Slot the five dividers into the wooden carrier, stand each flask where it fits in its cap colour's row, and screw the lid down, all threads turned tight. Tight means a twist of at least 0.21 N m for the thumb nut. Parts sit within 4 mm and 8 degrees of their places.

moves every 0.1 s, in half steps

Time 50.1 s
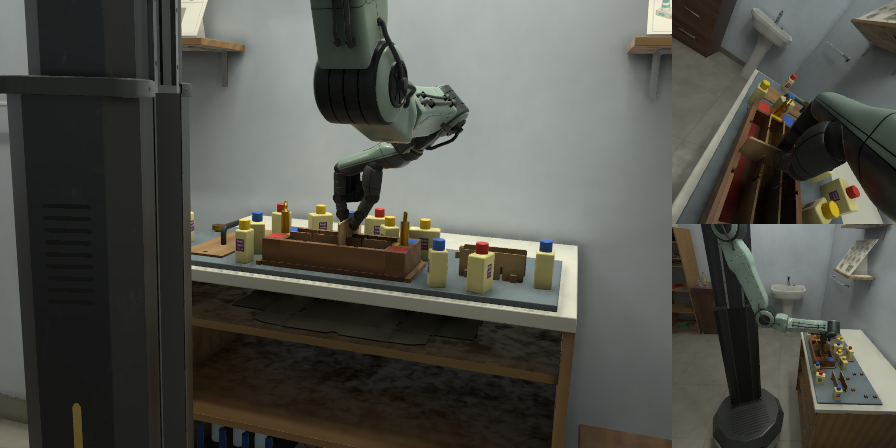C511 R509560550485599508415483550000t520548648i522565650m508554576r487552567e509499458

hold
hold
hold
R500514500
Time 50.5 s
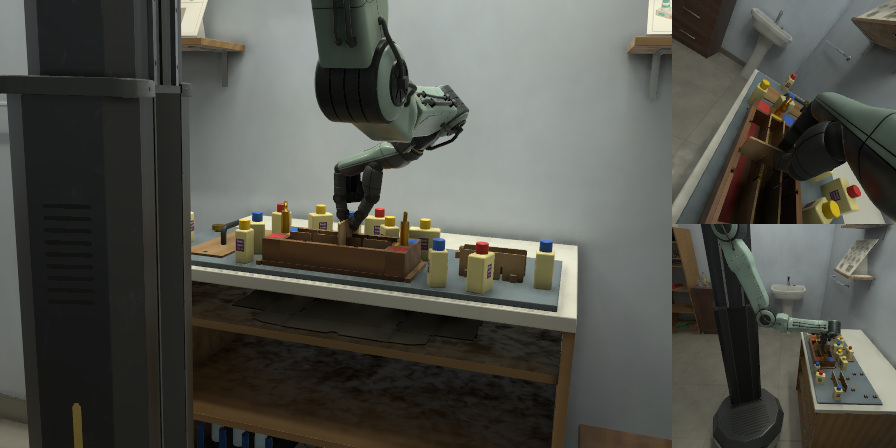C511 R509560550485599508415483550000t520548648i522565650m508554576r487552567e509499458

R501528502
R500528500
R502524499
R502520499
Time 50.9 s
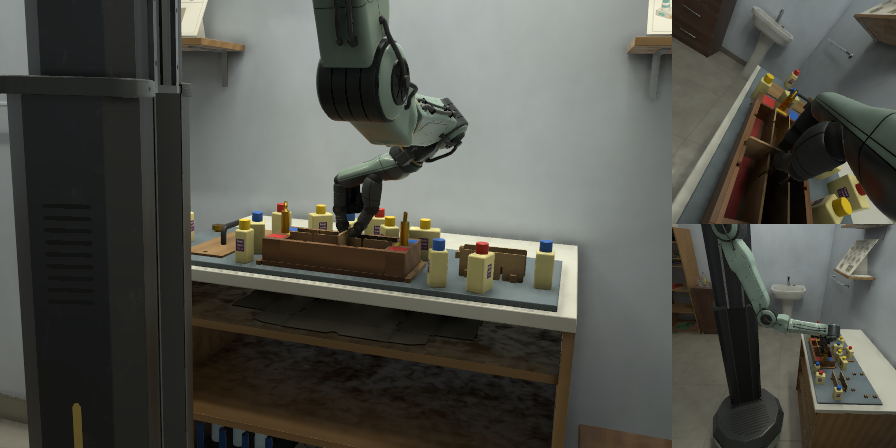C511 R509566551485599507415483550000t520548648i522565650m508554576r487552567e509499459

R502516499
R502508499
Rt502510497i502487495
R502500499500500500500
hold
Rt501508498i501491497
Rt501503499i501497499
Rt500499500i500501500
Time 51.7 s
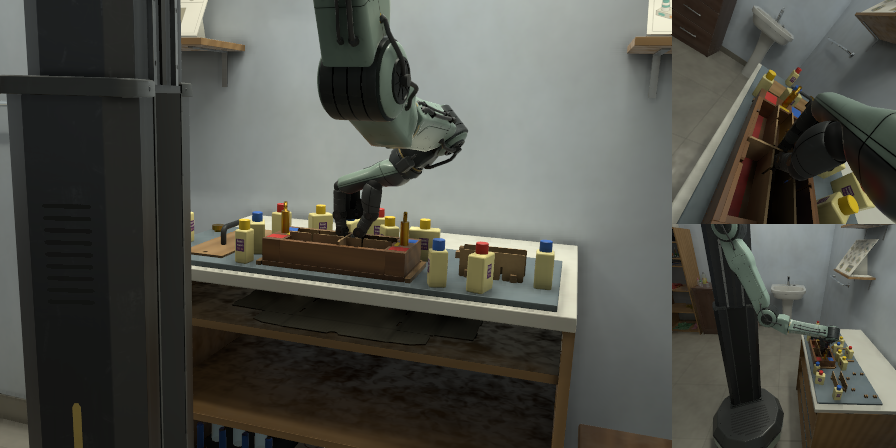C511 R509568551485599508415483550000t520548648i522565650m508554576r487552567e510498460

hold
Rt500499500
R500500500t500499500i500500499
Rt500497500i500502500
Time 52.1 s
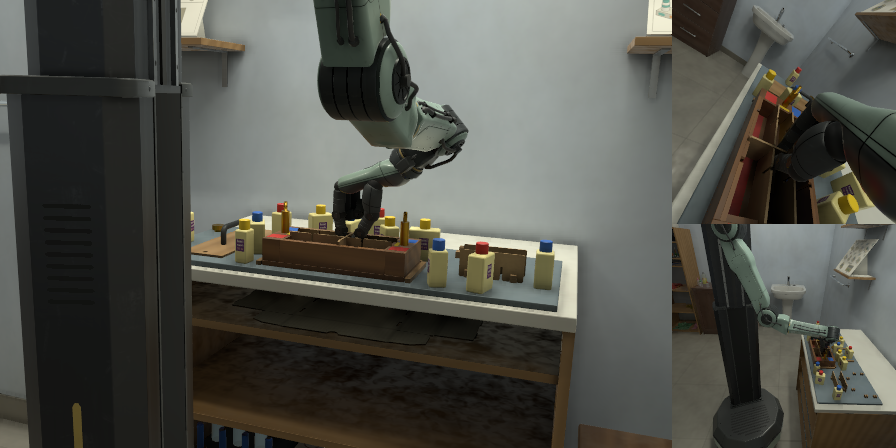C511 R509568550485599507415483550000t519547648i522567650m508554576r487552567e510498460

Rt500493500i499507499m500499503r500499504
Rt500492500i499509499m500499504r500498506
Ri499506500m500498509r500499506
Rm500499505r500499507
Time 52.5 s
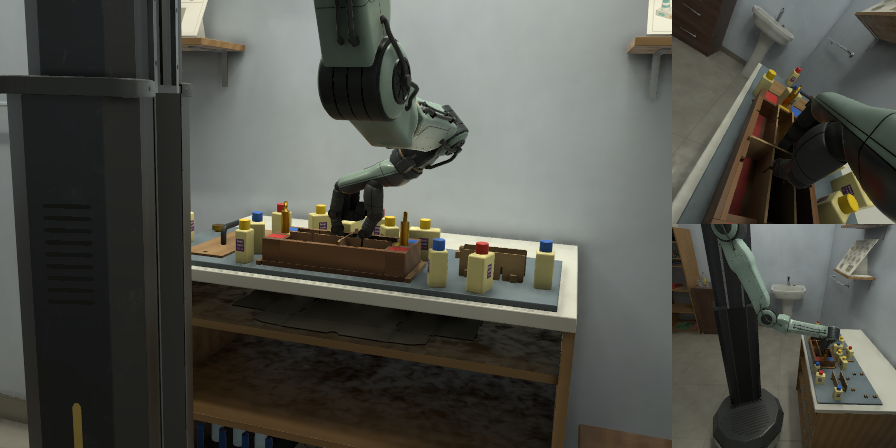C511 R509568550485599508415483550006t519539648i521576650m508552583r487550573e510498460

Rr500499506
Ri500499500m500500503r500498505
Rr500499503
R500496500
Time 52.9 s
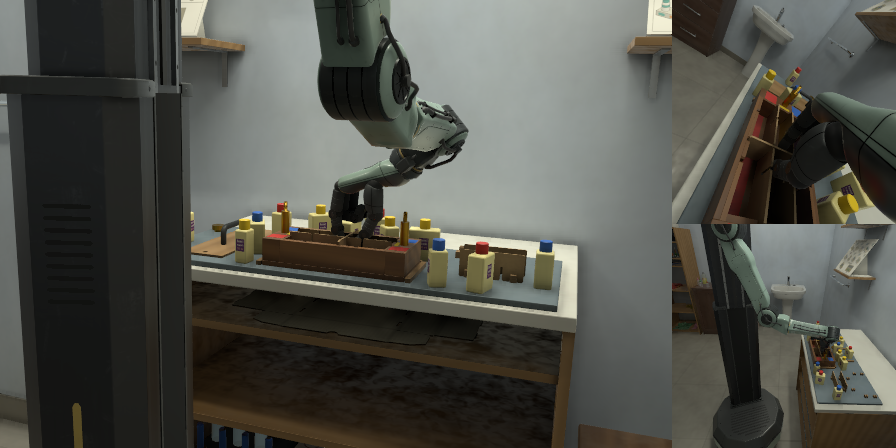C511 R509568551485599508415483550006t519538648i521575650m508552586r487548579e510498460

R500474500m500500503
R502450499500502500500
R514432498500510500500m499500503
R530426494500520500500
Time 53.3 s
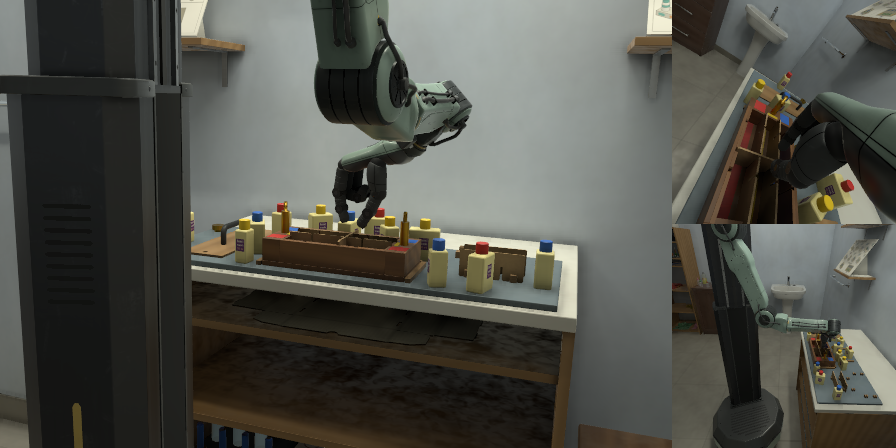C511 R512556551486599509418483555006t519538648i521575650m508552589r487548580e509500457

R552438493500536500500
R575458493498552501500
R583476493498558499500
R585486492498558499500
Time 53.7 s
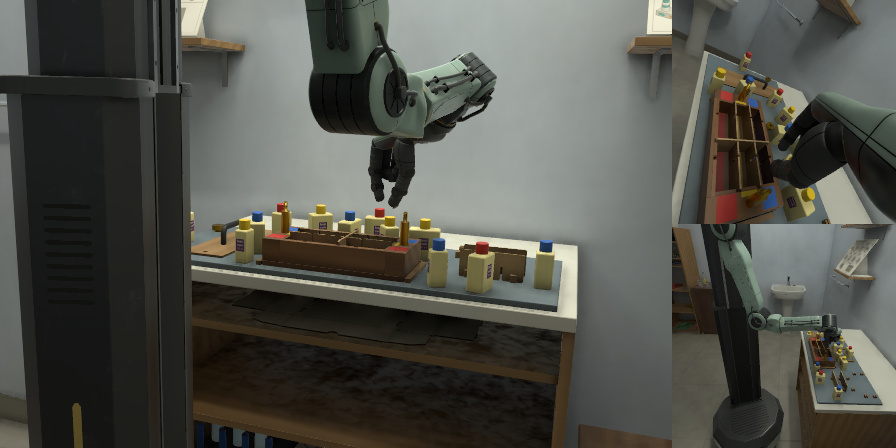C511 R528547549490599512445484582006t519538648i521575650m507552590r487548580e508502449

R585492492498558499500
R583498493499560496500
R583504493499560496500
R585506492498558499500
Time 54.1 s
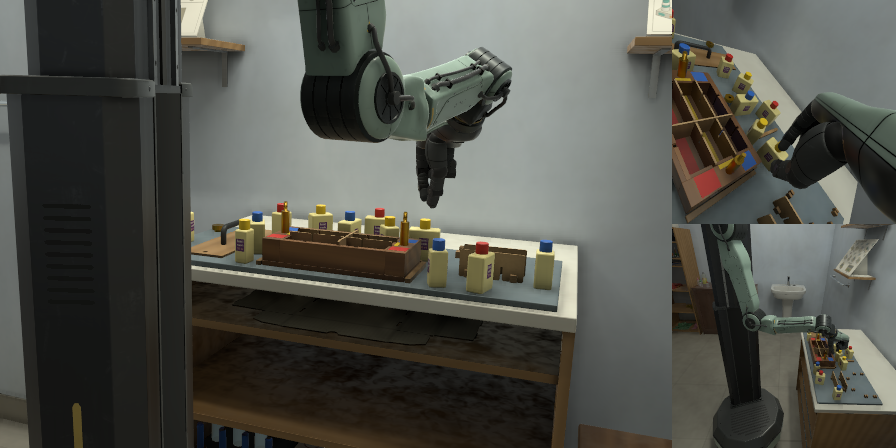C511 R547547547497599514486486598006t519538648i521575650m507552590r487548580e506504443

R585512492498558499500
R583518493497560497500
R583524493497558497500
R579528494499554496500
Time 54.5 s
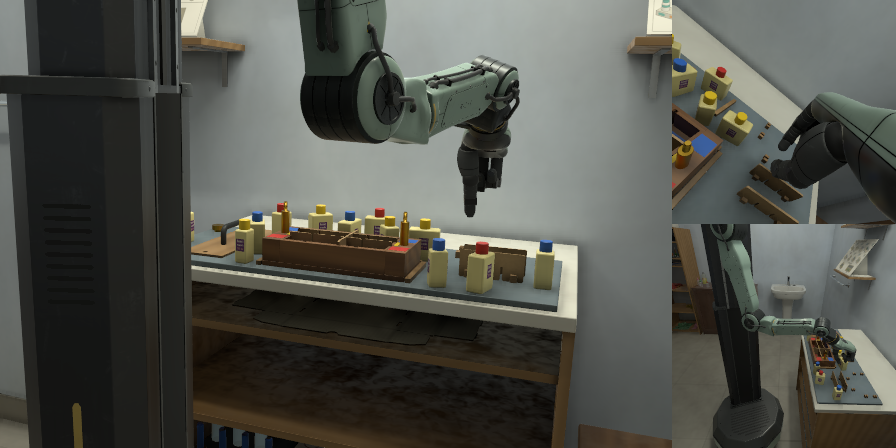C511 R566551546502599512530488595006t519538648i521575650m507552590r487548580e506504442

R569536494499548496500
R555544496498538499500
R532544498499524498500
R514538498499512496500
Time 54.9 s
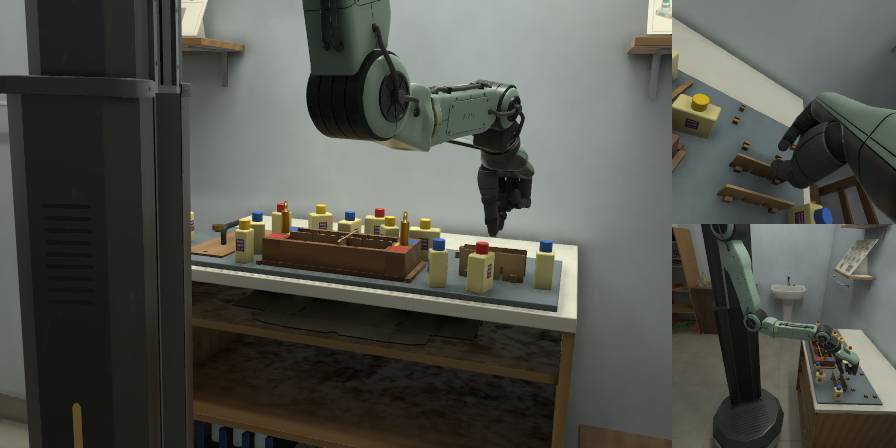C511 R576560545505599510552489585006t519538648i521575650m507552590r487548580e507503444

R504524499
R500508500
hold
hold
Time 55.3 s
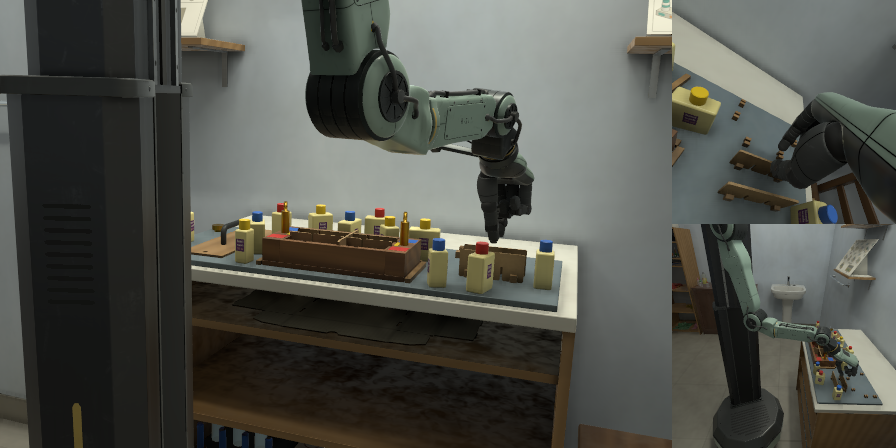C511 R576562545506599510552489585006t519538648i521575650m507552590r487548580e507503444

R500512500
R500522500
R502528499
R501530498
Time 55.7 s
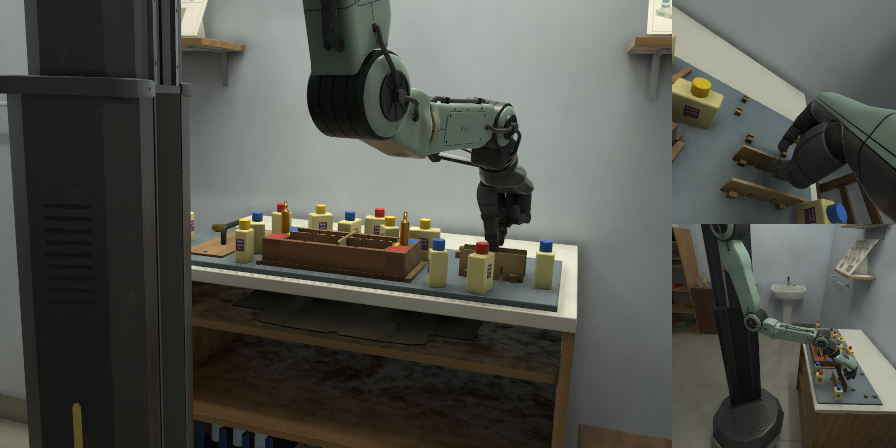C511 R576567545506599509552489585006t519538648i521575650m507552590r487548580e508503444

R499526498
R500518500
R500508500
hold
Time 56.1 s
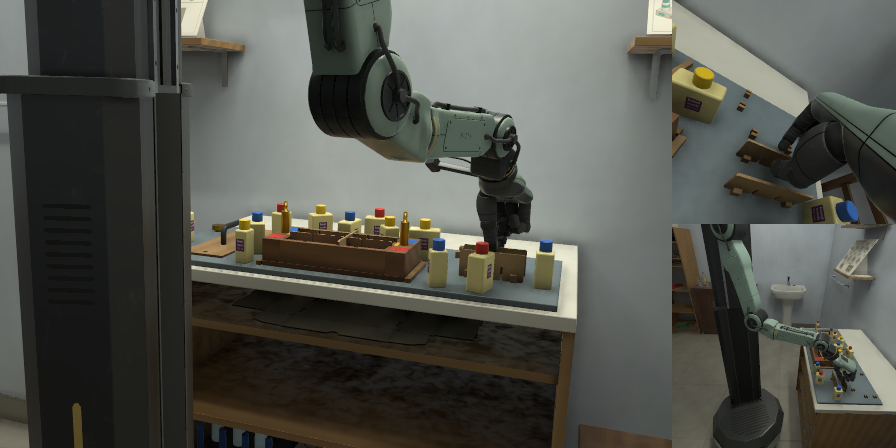C511 R576570545506599509552489585006t519538648i521575650m507552590r487548580e508503445

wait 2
Rt500502500i500497500
Rt500503500i500495500
hold
Rt500503500i501495500
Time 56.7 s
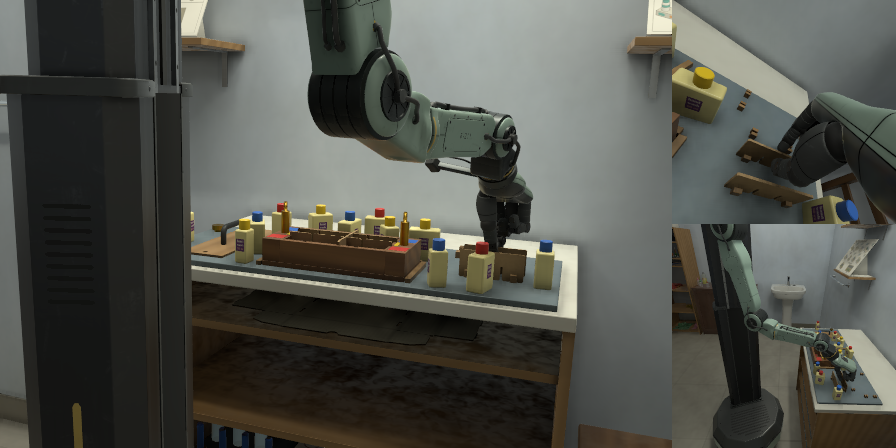C511 R576570545506599509552489585002t520541648i521571650m507552590r487548580e508503445

Rt500503500i501495500
Ri501495500
Rt500503500i500495500
Rt500503501i500495500
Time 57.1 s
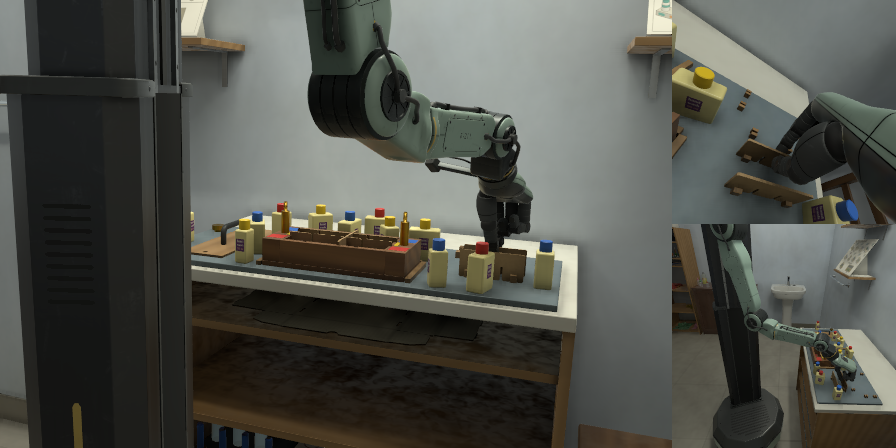C511 R576570545506599509552489585000t520544648i522566650m507552590r487548580e508503445

hold
Rt499500500
Rt500505498i501494498m501500498r500500499
Rt501510496i502489496m501500496r500500496
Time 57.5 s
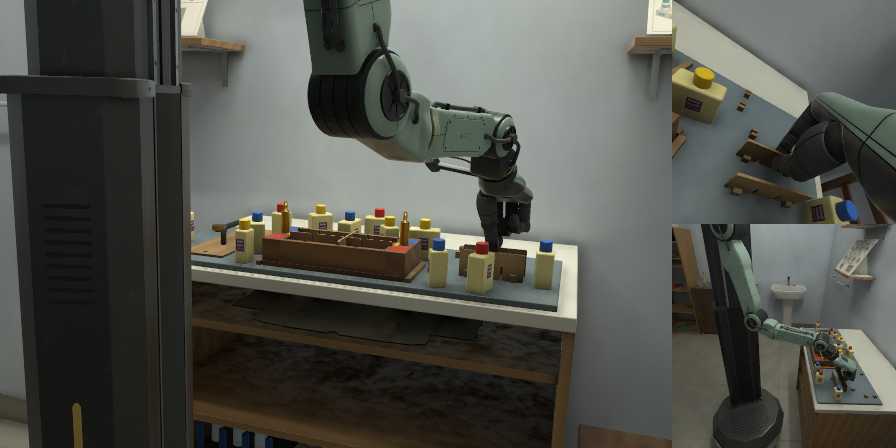C511 R576570545506599510552488585000t519544649i522563651m508552590r487548580e508503445

Rt501513495i502488495
Rm500500496r500500496
R500488500t501512496i502488496m500500496r500500497
R500464500m500500496r500500497
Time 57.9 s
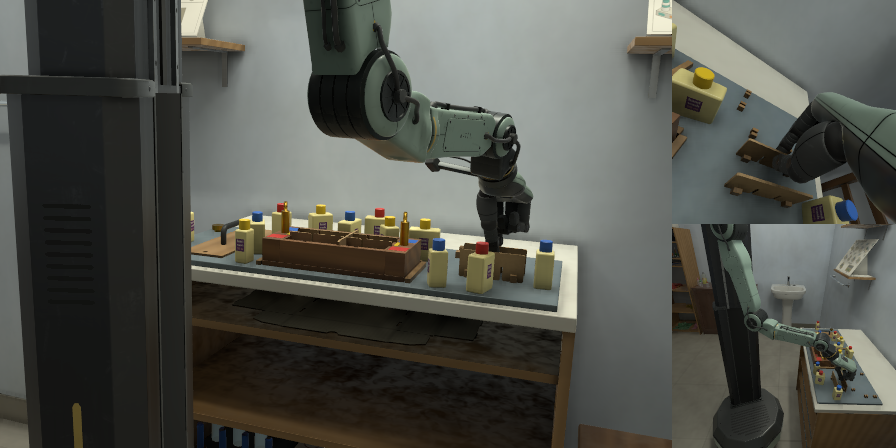C511 R576569545506599510552489585000t519546648i522563650m508552584r487548575e508503444

R500440500i502487496m500500496r500500497
R500422500t502512496m500500496r500501497
R486414502500488500500
R459418502501468502500m500500496r500501497
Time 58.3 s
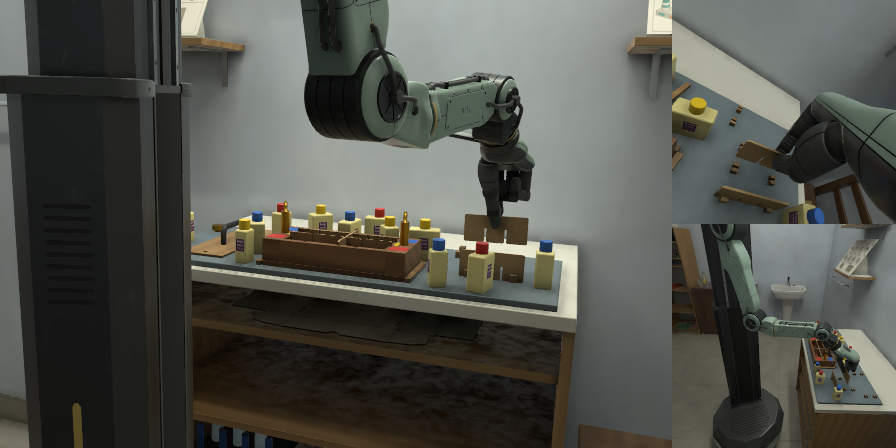C511 R575553545507599510549488586000t519545648i522561650m508552579r487549571e507503443

R441434503499454502500
R431454504498448501500
R429470504500446500500i502489496m500502499r500501498
R427480505501444502500
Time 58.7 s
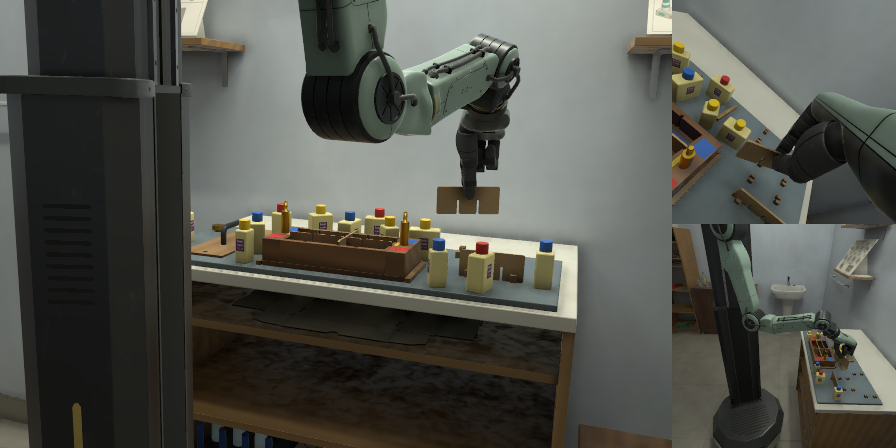C511 R560542546503599511514488598000t519545648i523561650m508553576r487550569e506504442

R427486505499444502500
R429490504499444502500
R429494504499442504500
R427498507501444504500
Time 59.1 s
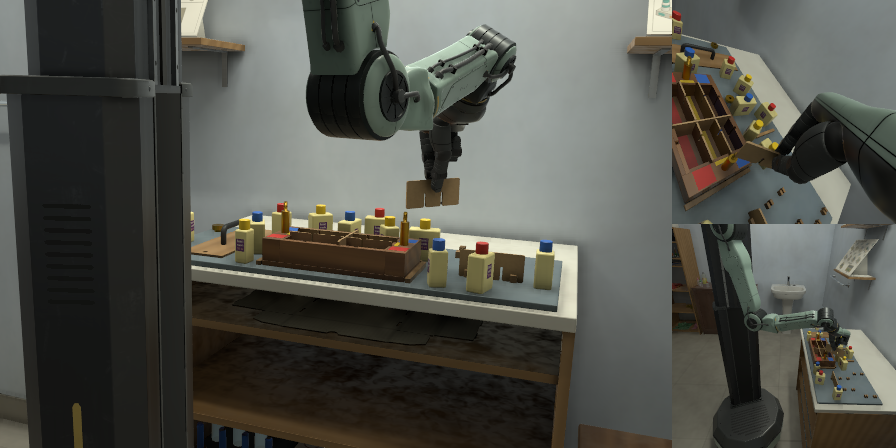C511 R544540546498599511472489595000t520544648i523560650m508554576r487551567e508503445

R427502507501444502500
R427506505499444502500i501491497r500501500
R427512505499444502500
R429518506501446502500
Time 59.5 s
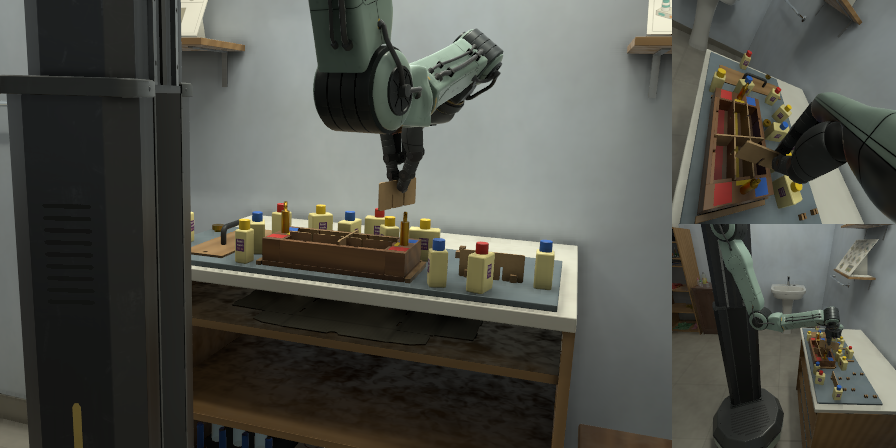C511 R528541547493599509435489576000t520544648i523560650m508554576r487551567e509501451

R438528506501452502500
R447540504499460502500t503515496
R465544501499474502500
R486540502501488502500
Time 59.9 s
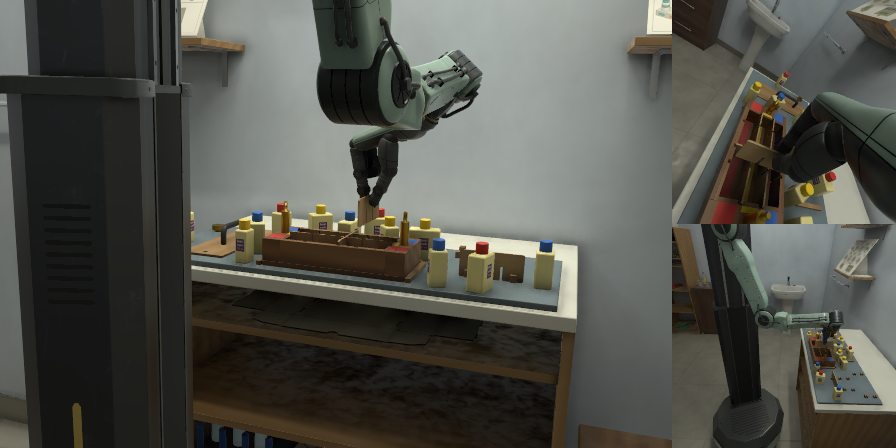C511 R516549548491599506416489553000t520545649i522561650m508554576r487552567e510499457

R496528501
R499512498
hold
R500500500
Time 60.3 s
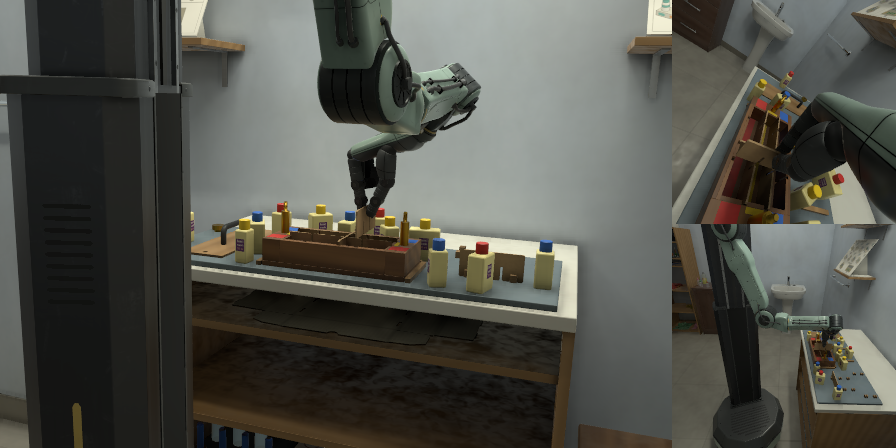C511 R516553548490599506415488552000t520545649i522561650m508554576r487552567e510499457

hold
R500502500503500497500
R497508497511500495500
R497514497512502497500
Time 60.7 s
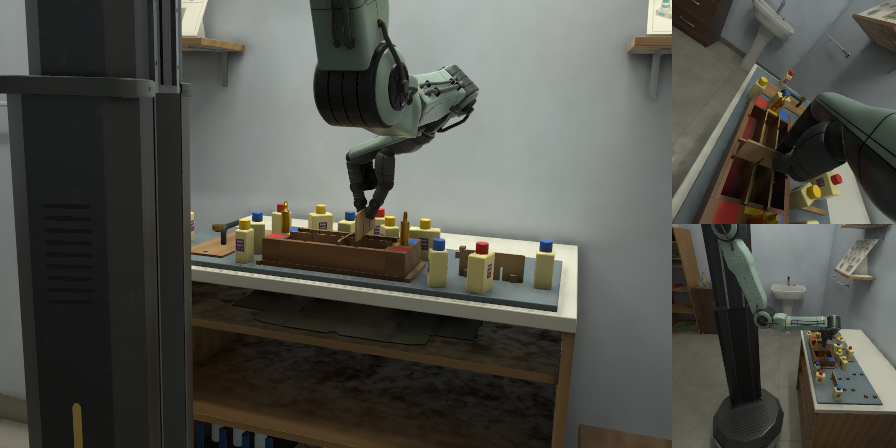C511 R516554548492599511415488551000t520545649i522561650m508554576r487552567e509500455

R499518496
R499518498502500499500
R499512498
R499508498498500501500
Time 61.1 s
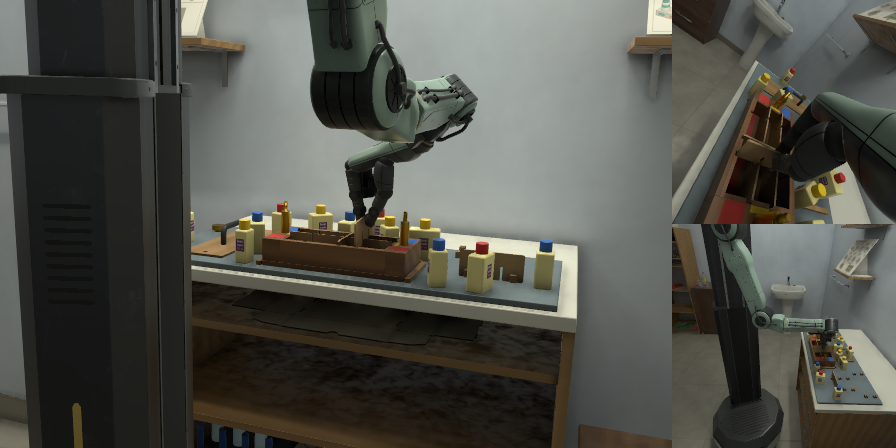C511 R516558548492599512415487552000t520545649i522561650m508554576r487552567e508501453

R500508500494500502500
R501510504492500502500
R502510506492500502500
R502508506494500502500
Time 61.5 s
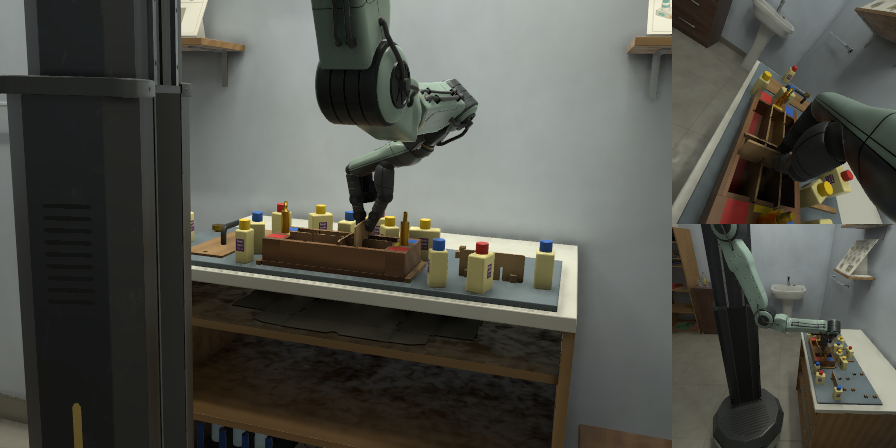C511 R516560548491599507416489552000t520545649i522561650m508554576r487552567e509500456

R501504504
hold
hold
R499512498
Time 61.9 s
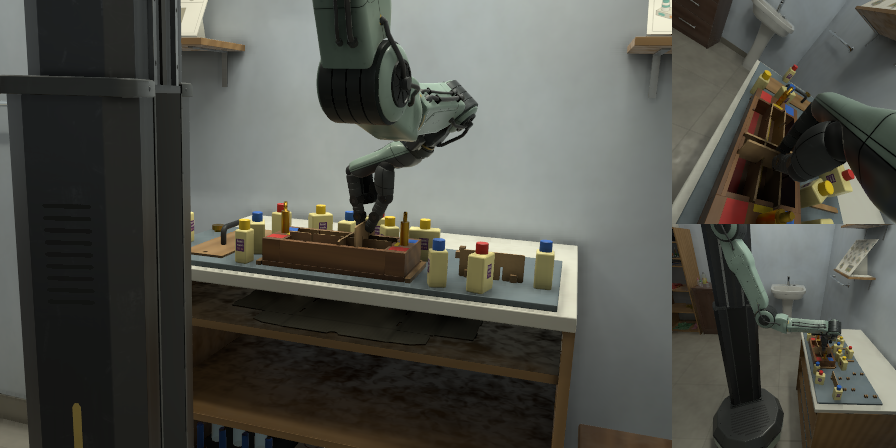C511 R516560548491599507416489552000t520545649i522561650m508554576r487552567e510499457

R500526500
R500528500
R502524499
R499520498
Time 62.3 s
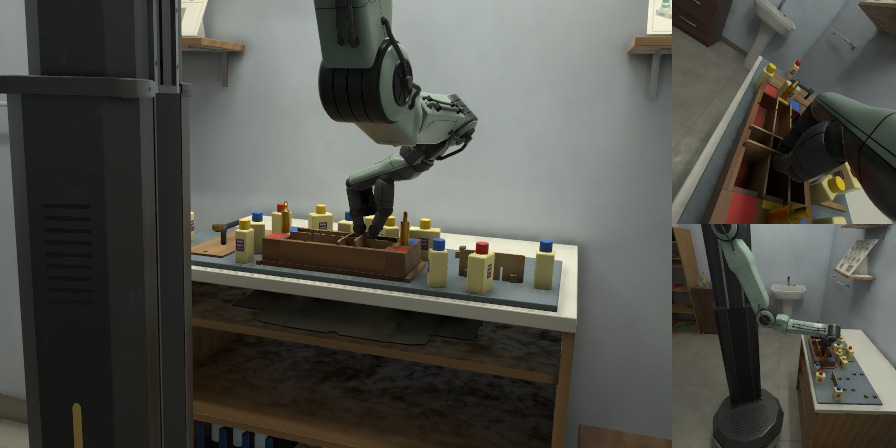C511 R516566548490599506416489552000t520545649i522561650m508554576r487552567e510499458

R500516500
R500508500500500500500
hold
hold
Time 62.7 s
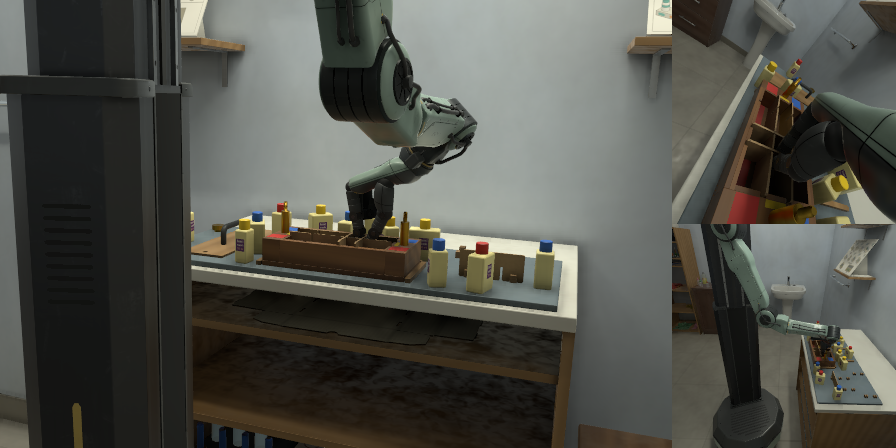C511 R516568548490599506416488552000t520545649i522561650m508554576r487552567e510499458

Rt503510497i501493498
Rt501504499i500498499
Rt500499500i500501500
hold
Ri500502501
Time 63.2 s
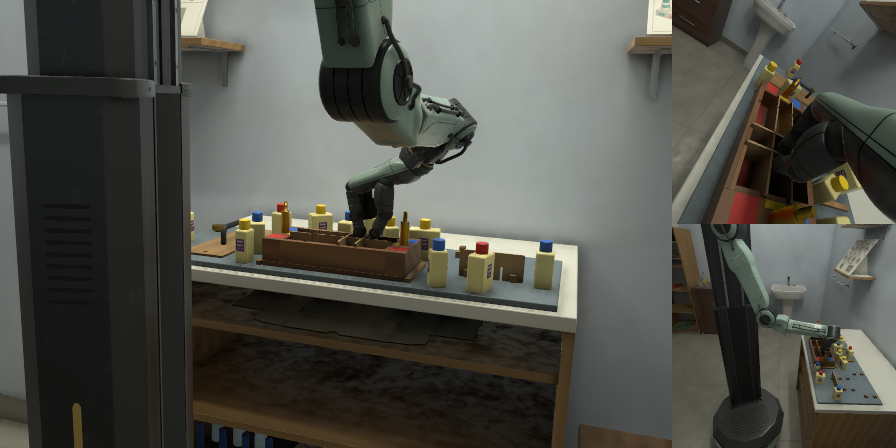C511 R516568548490599506416488552000t519543649i523561650m508554576r487552567e510499458

Rt500500499
Rt500498500i499505501
Rt500494499i498512500m500499504r500499503
Rt501492500i498516499m500500507r500499506
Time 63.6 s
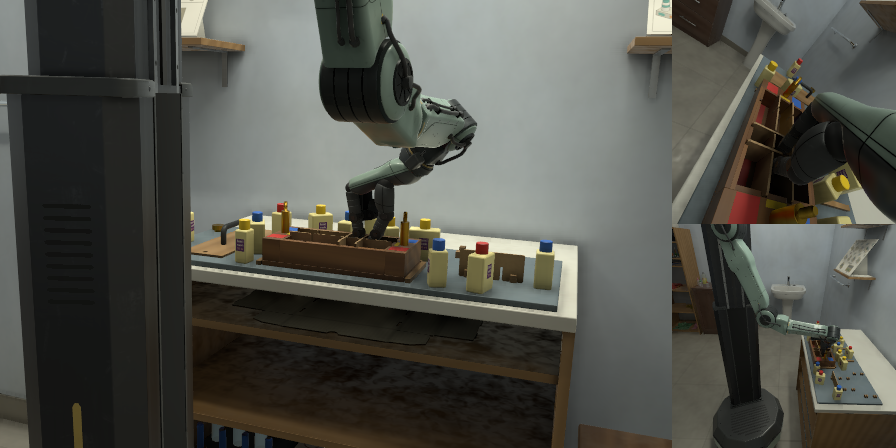C511 R516568548490599506416489552000t519541649i522565651m508554577r487551568e510499458

Rt500495500i498512499m500500507r500499506
R500500500t500499500i500504499m500500503r500499507
Rt500502500m500498505r500499506
Rt500503500i500502501m500498505r500498505
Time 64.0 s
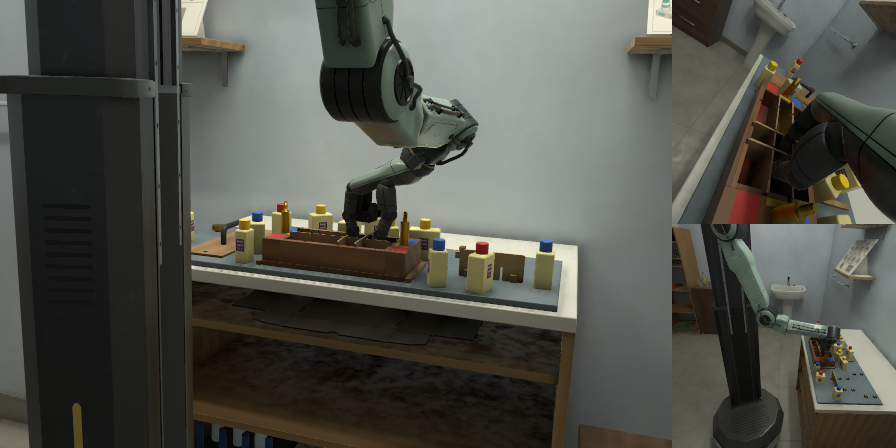C511 R516568548490599506416488552007t520537648i521572649m508553584r487550577e510499458

Rt500503500
Ri499503502m500500503
Rr500500501
hold
hold
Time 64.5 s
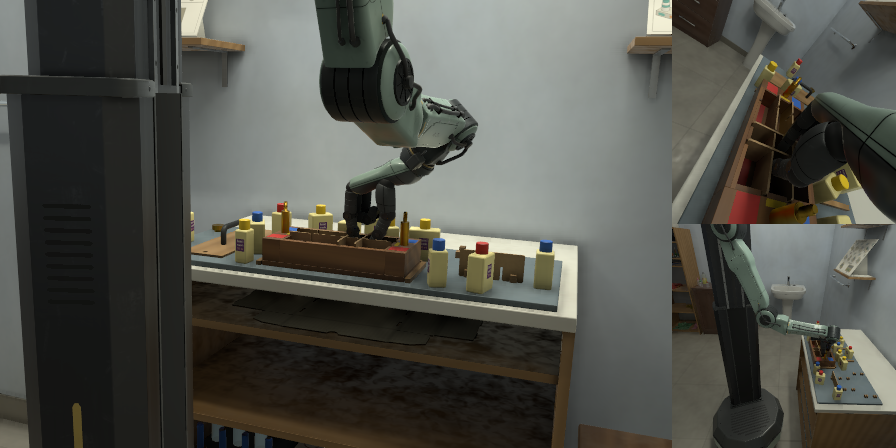C511 R516568548490599506416488552004t520539648i521573651m508552589r487548580e510499458

R498498501
R498480501
R500456500
R502432499i500500499
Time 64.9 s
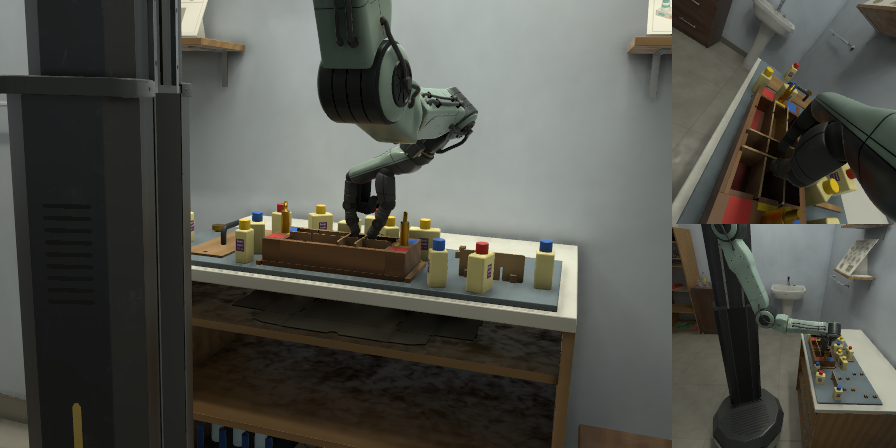C511 R516561548491599506416489552005t520539648i521574651m508552589r487548580e510499458

R506422498500506500500i500499499
R529430492501524502500
R552448486499540502500i500499500
R562472484498550501500
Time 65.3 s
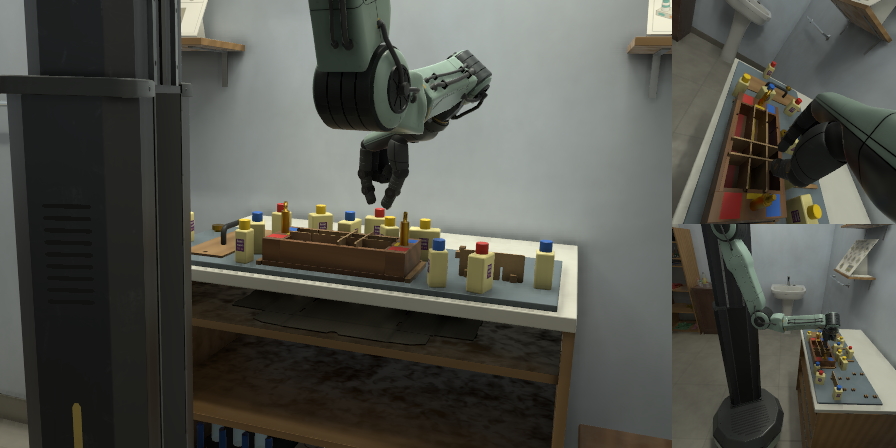C511 R524547546492599508429488570004t520540648i521573650m508552589r487548580e509501452

R566488485500552500500
R566498483500552500500
R566504483500552500500
R566508483499554498500
